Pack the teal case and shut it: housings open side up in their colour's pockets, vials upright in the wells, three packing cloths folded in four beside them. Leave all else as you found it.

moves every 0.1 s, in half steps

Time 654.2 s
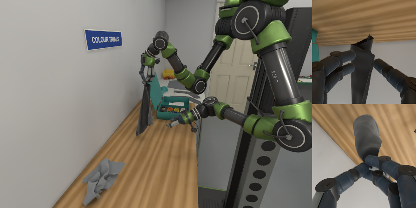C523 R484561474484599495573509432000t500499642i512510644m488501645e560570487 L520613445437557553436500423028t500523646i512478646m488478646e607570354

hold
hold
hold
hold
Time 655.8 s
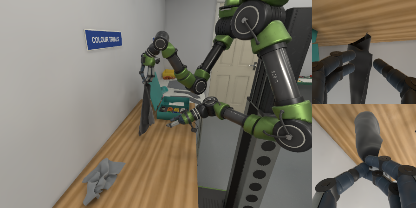C523 R484561474483598496573510432000t500499642i512510644m488501645e560571487 L520613445437557553436500423028t500523646i512478646m488478646e607570354

hold
hold
hold
hold
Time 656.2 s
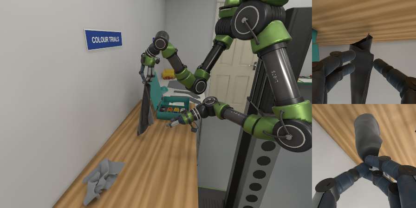C523 R484561474483598496573510432000t500499642i512510644m488501645e560571487 L520613445437557553436500423028t500523646i512478646m488478646e607570354

hold
hold
hold
hold
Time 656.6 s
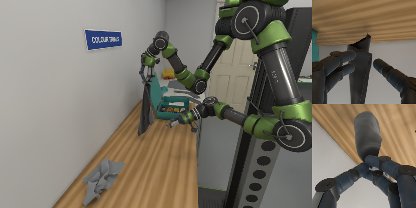C523 R484561474483598496573510432000t500499642i512510644m488501645e560571487 L520613445437557553436500423028t500523646i512478646m488478646e607570354

hold
hold
hold
hold
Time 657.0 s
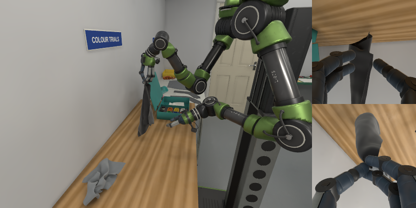C523 R484561474483598496573510432000t500499642i512510644m488501645e560571487 L520613445437557553436500423028t500523646i512478646m488478646e607570354

hold
hold
hold
hold
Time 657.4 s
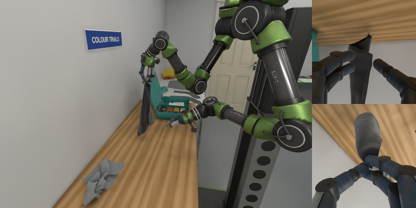C523 R484561474483598496573510432000t500499642i512510644m488501645e560571487 L520613445437557553436500423028t500523646i512478646m488478646e607570354

hold
hold
hold
hold
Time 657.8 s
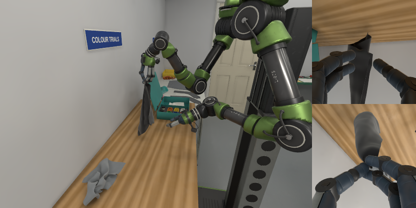C523 R484561474483598496573510432000t500499642i512510644m488501645e560571487 L520613445437557553436500423028t500523646i512478646m488478646e607570354

hold
hold
hold
hold
